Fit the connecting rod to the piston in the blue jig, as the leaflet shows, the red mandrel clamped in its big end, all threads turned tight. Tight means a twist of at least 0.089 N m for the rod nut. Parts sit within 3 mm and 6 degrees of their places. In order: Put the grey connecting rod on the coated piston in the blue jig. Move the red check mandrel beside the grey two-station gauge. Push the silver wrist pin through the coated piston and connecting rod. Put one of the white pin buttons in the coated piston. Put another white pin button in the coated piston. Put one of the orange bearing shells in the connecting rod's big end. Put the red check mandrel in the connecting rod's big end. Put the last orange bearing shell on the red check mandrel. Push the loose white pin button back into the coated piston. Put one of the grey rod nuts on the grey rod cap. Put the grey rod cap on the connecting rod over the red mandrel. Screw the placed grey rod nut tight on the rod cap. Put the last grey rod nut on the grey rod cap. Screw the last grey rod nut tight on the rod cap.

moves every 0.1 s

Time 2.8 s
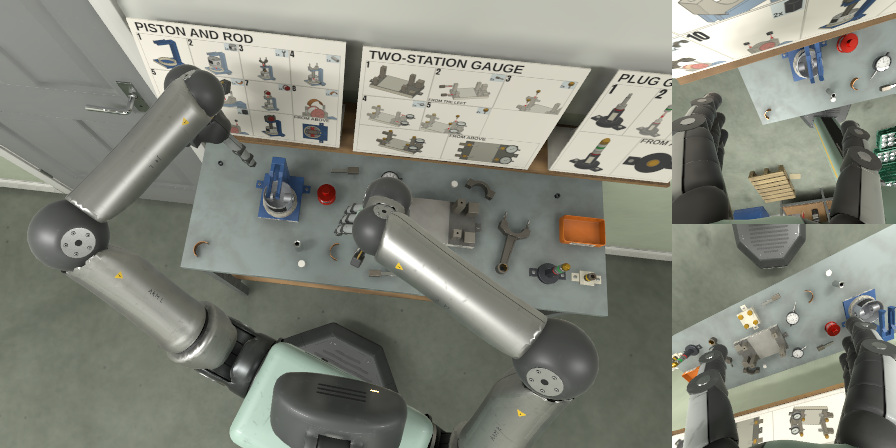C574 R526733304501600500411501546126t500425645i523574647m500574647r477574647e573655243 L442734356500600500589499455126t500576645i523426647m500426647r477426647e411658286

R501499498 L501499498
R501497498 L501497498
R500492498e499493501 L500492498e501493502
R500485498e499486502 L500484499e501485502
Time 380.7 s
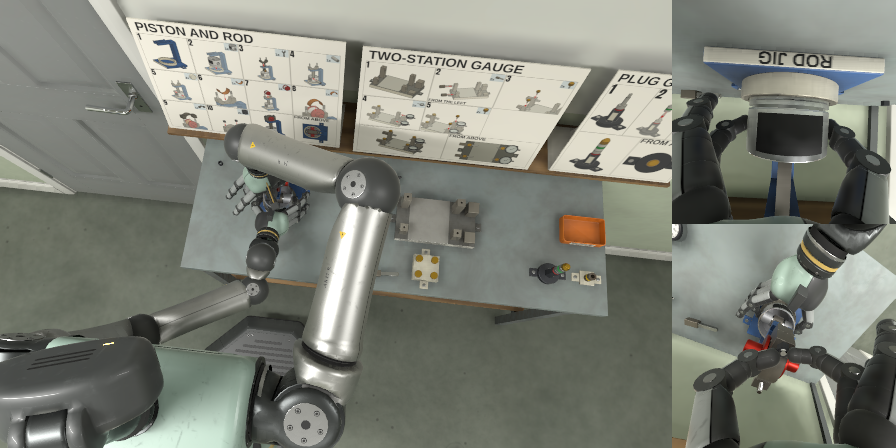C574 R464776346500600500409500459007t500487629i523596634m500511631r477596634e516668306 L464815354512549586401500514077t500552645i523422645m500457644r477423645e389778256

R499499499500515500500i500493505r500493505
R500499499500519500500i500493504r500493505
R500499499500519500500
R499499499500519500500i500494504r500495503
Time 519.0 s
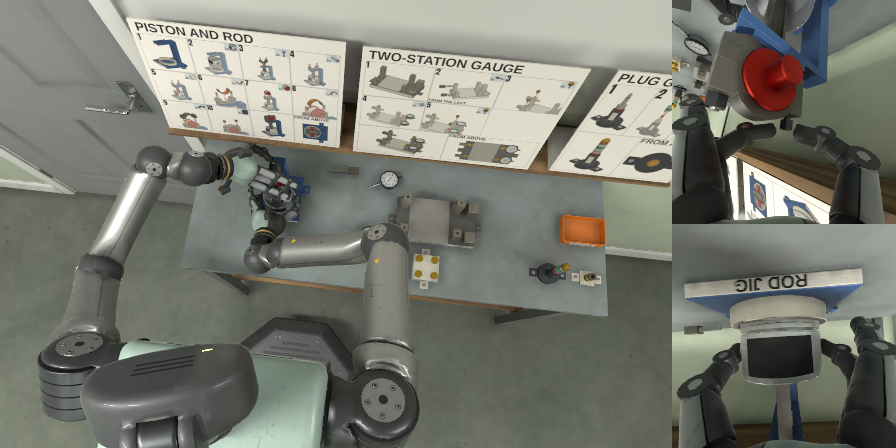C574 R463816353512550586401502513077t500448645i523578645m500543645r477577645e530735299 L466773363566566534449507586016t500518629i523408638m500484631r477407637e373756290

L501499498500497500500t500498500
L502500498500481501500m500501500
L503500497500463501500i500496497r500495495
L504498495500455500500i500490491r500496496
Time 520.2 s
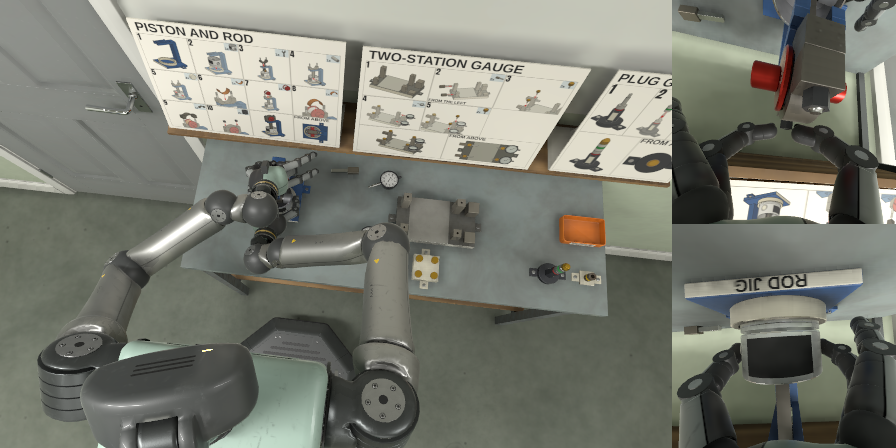C574 R463816353512550586401502513077t500448645i523578645m500543645r477577645e530735299 L466773363504567574400507499014t500517629i523397629m500485631r477398629e386760290

hold
hold
Rt500515499
hold
hold
hold
Rt500514500
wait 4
Rt500515499
hold
hold
hold
Rt500514500
Lt500498500m500503500
L501500498t500495500m500505500
Lm500505500
Lt500501500m500505500
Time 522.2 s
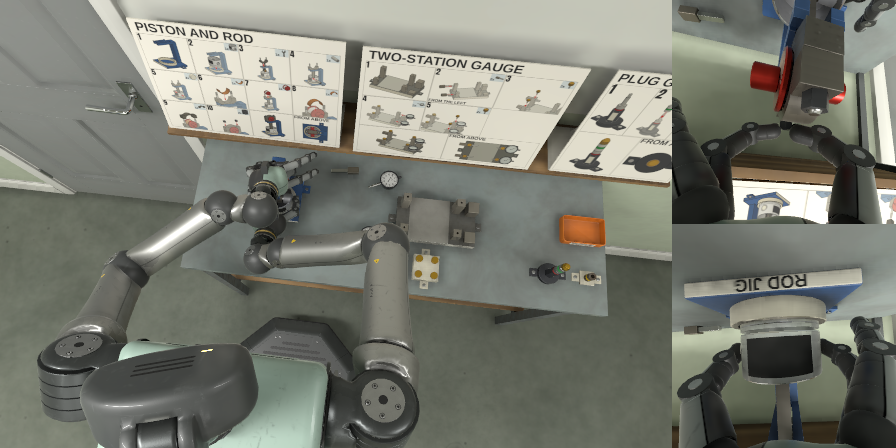C574 R463816353512550586401502513077t500448645i523578645m500543645r477577645e530735299 L466773363503567574400507498007t500515630i523397629m500490631r477398629e386760291

Rt500515499 Lm500506500
Lt500499498m500503498
L500500499500505500500t500495498i500504503m500504497r500501501
L499500500500518500500i500506505r500502502
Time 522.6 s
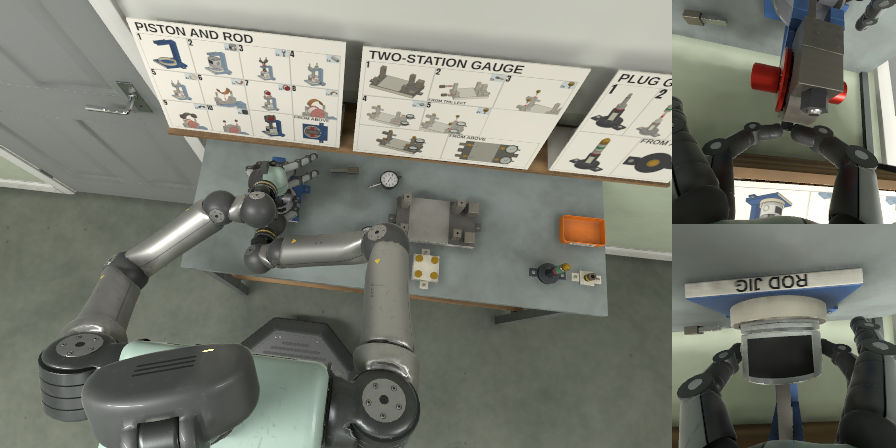C574 R463816353512550586401502512077t500448645i523578645m500543645r477577645e530735299 L466774363508567574400507505007t500516629i523399630m500491631r477398629e385761290

Rt500514500 L499499500500529499500i500506505m500504497r500503503
L499499500500534499500t500495497i500506505m500505496r500505504e495514477
L499500501500535500500t500495497i500506505m500507495r500506505
L500500501500535500500t500494497i500507505m500508495r500506505
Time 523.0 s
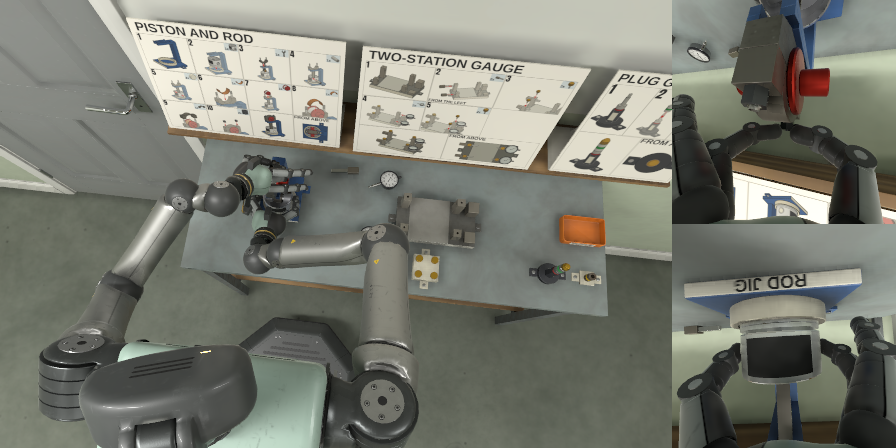C574 R463816353512550586401502513077t500448645i523578645m500543645r477577645e530735299 L466774363539567564412507547007t500515629i523405635m500490630r477402633e381765282

L500500501499535500500i500507504r500506505
Rt500515499 L500500501499535500500t500493497i500506504m500509495r500507504
L500500501500531500500i500507504m500510495r500507504e483474523
L501500500500518500500i500507504r500507504
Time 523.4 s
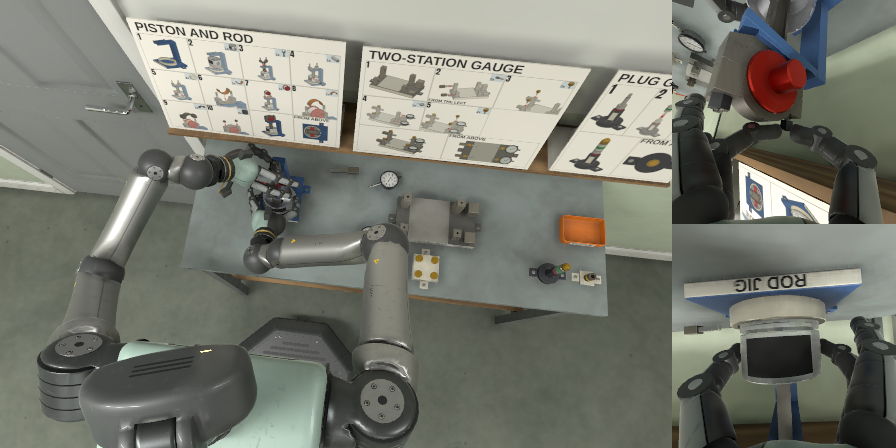C574 R463816353512550586401502513077t500448645i523578645m500543645r477577645e530735299 L465774363566567535448507585007t500515629i523414641m500490630r477411639e373757289

Rt500514500 Lr500507504
Li500505503
Li500505502r500506503
Rt500515500 Lr500506503
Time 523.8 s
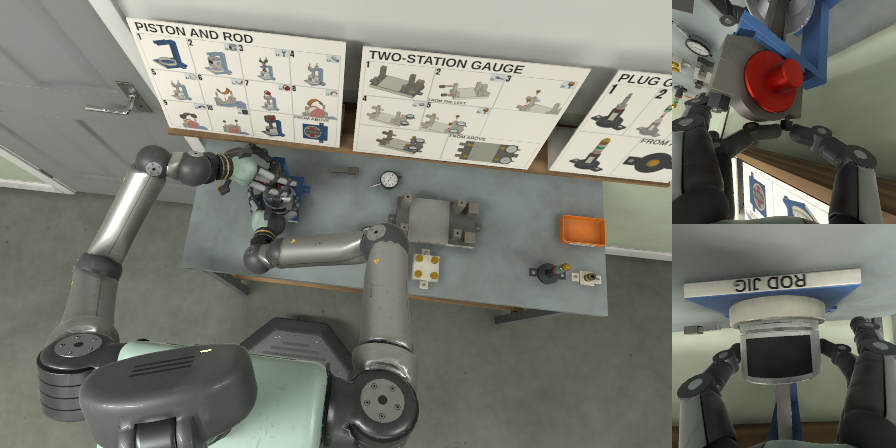C574 R463816353512550586401502513077t500448645i523578645m500543645r477577645e530735299 L465774363566567534449507586007t500515629i523421645m500490630r477418643e372755290

Lt500496498i500501500m500507496r500503501
Rt500515499 Lt500499499i500497499m500502499r500498499
Lt500501500m500499500r500496498
hold
Rt500514500 Lt500502500m500498500
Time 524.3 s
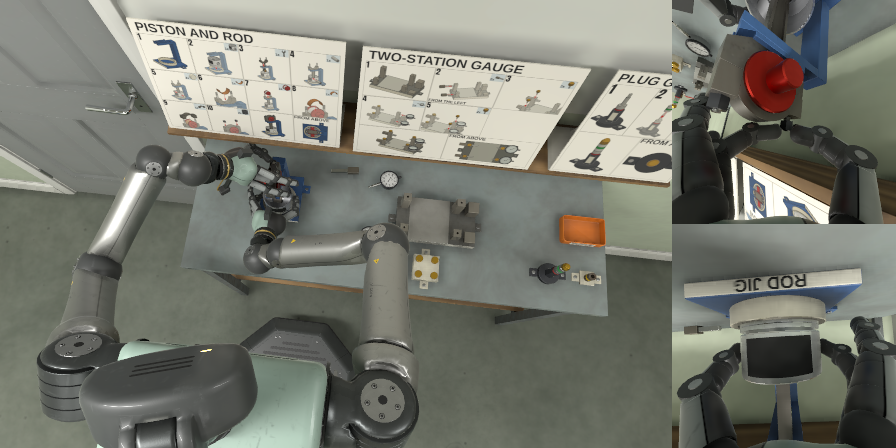C574 R463816353512550586401502513077t500448645i523578645m500543645r477577645e530735299 L466774363566567534449507586008t500516628i523418644m500490630r477417642e372755290

hold
L501499499t500503500m500497500
Lt500503500
Rt500515499
Lt500500501i500492495m500498500r500493496
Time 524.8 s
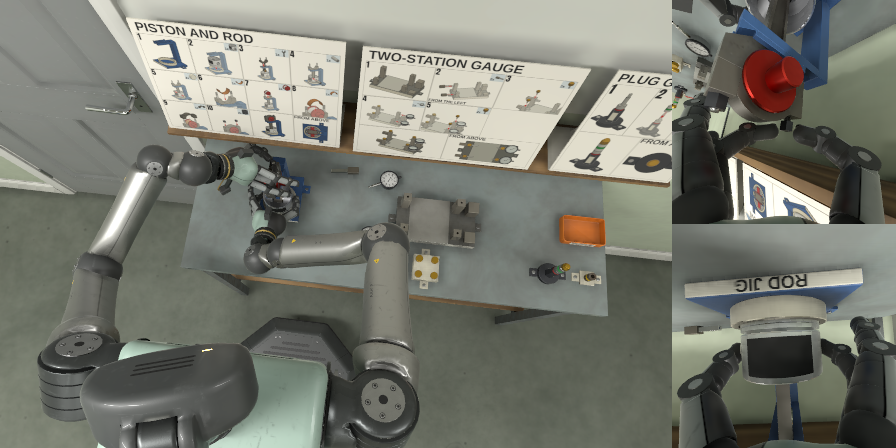C574 R463816353512550586401502513077t500448645i523578645m500543645r477577645e530735299 L466774363566567533449507586014t500518628i523418644m500487630r477417642e372755290

L501499499500494500500t500498500i500487492r500489493
Rt500514500 L502499498500477501500i500484489r500488493
L504499496500461501500t500498500i500487491r500490493
L505498496501454500500i500491493r500492494
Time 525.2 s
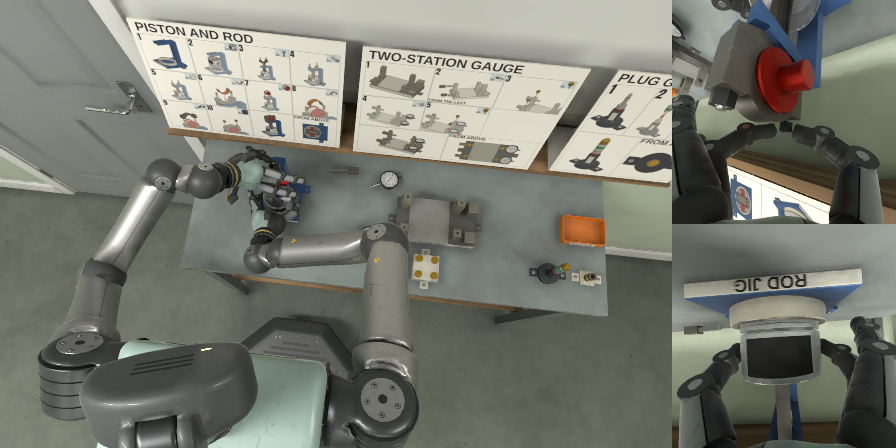C574 R463816353512550586401502513077t500448645i523578645m500543645r477577645e530735299 L466774364552568552425507566014t500517629i523403634m500485630r477404635e375760286

Rt500515500 L504498497501453500500r500493495
Rt500515499 L504498497500454500500i500498498
L503499496500459500500i500497497
L501499496501476500500
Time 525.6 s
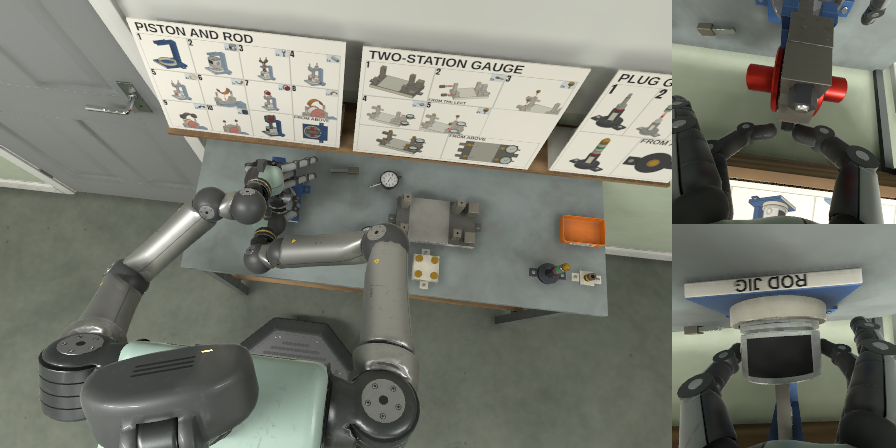C574 R463816353512550586401502513077t500448645i523578645m500543645r477577645e530735299 L466774364515568572401508513015t500518629i523401632m500485630r477398630e386762288

hold
Rt500514500 L500499499
Lt500499500
hold
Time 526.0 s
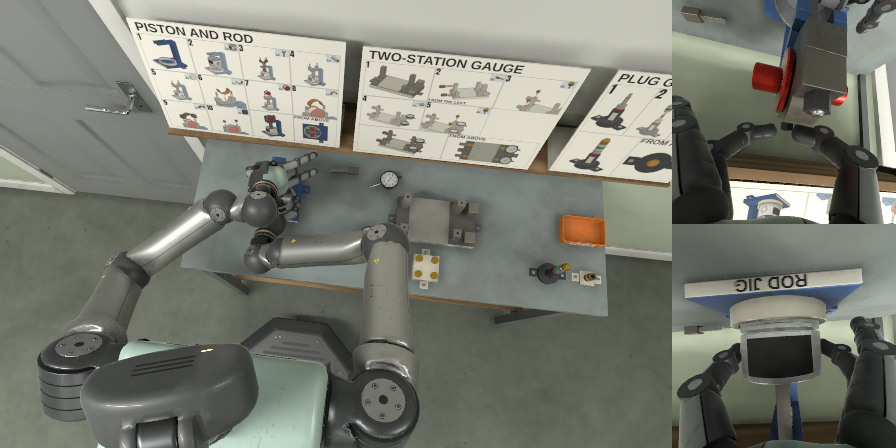C574 R463816353512550586401502513077t500448645i523578645m500543645r477577645e530735299 L466774363505567574400508499014t500517629i523400632m500485630r477398629e386761290

Lt500498500i500497497m500502500
Lt500499500m500505500
Rt500515499 Lt500500499
Lt500500499m500505500
Lt500500499m500505500
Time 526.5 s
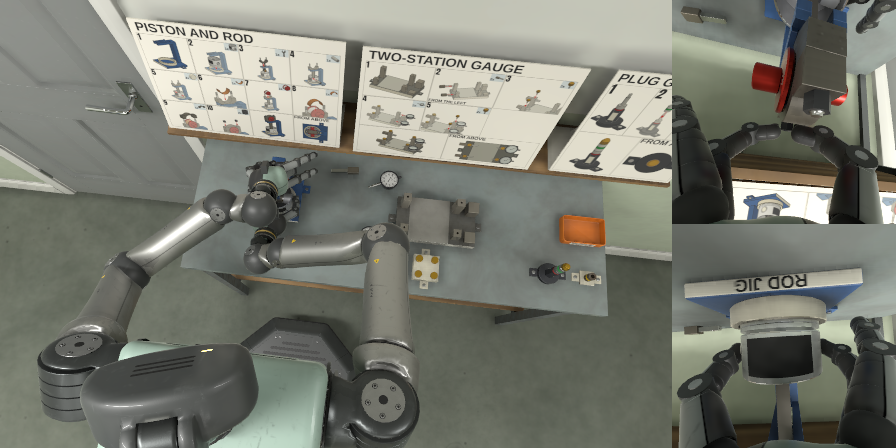C574 R463816353512550586401502513077t500448645i523578645m500543645r477577645e530735299 L466774363505567574400508499010t500517629i523401632m500489630r477398629e386761290

Lt500500501m500505500
Rt500514500 Lm500502500
Lt500497499i500497497m500502498r500501501
Lt500496498i500499499m500504497r500504503
Lt500495498i500501501m500505497r500505504
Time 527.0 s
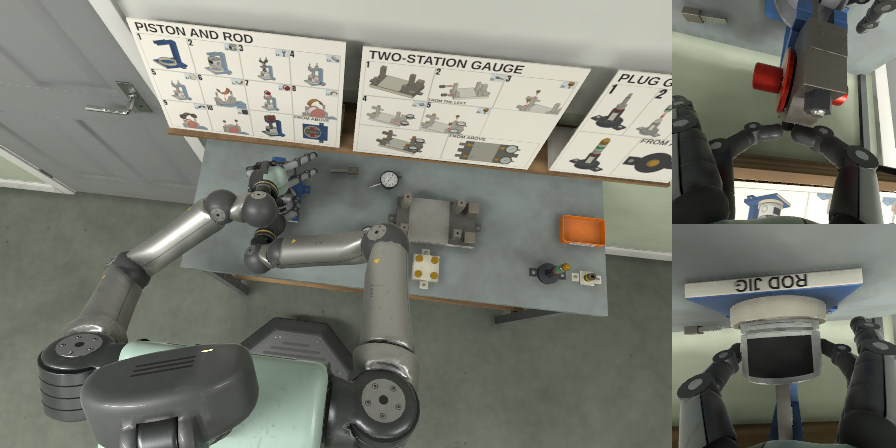C574 R463816353512550586401502513077t500448645i523578645m500543645r477577645e530735299 L466774363505567574400508499007t500517629i523402633m500492631r477399630e386761290

Lt500495498i500501501m500506497r500506505
Li500502501m500507497r500506505
Rt500515499 L500499499500504500500t500494498i500503502m500508496r500506505
L500499499500517500500t500494497i500503503m500509495r500506504
